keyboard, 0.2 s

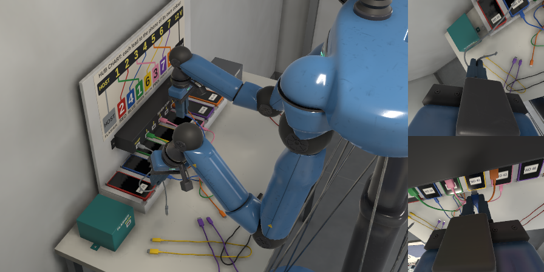R -67 1149 1427, 0 100 0, 45 0 89, 15. L -125 1052 1010, -41 88 22, 88 32 36, 3. Base. Camera 2106, 1 66 75, 100 -1 0

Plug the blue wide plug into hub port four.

R> a15 f8 w5 q1 x15 L> z2
